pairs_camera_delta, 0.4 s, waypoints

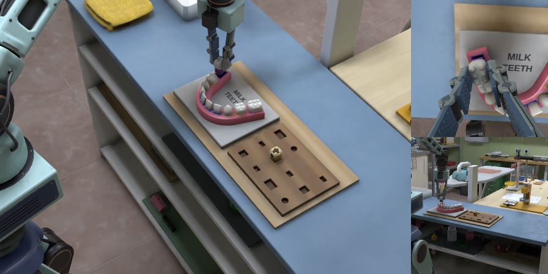R 37 -192 1672, 1 65 76, 77 47 -42, 25. Base. Camera 1239, -2 -65 -76

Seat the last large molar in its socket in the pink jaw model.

position x=+1 y=+16 z=+18 rotation rx=+0.1 ry=+0.0 rz=-0.1 grip=-25 | base forward=+0 left=+0 turn_left=+0.0
